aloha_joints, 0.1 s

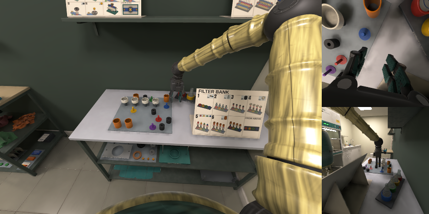R joints 132 28 23 94 -47 -53 36, 804 -284 123, 0 -1 -100, -13 -99 1, 54. Torso joints 637. Base. Head -13 40. Camera 133 -20 645, 75 -17 -64, -22 -98 0
[2.303, 0.484, 0.409, 1.641, -0.823, -0.928, 0.636, 0.48, 0.637, 0.000, 0.000, 0.000, -0.224, 0.700]

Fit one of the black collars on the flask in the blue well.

[2.344, 0.464, 0.391, 1.768, -0.831, -0.857, 0.753, 0.48, 0.636, 0.000, 0.000, 0.000, -0.223, 0.700]
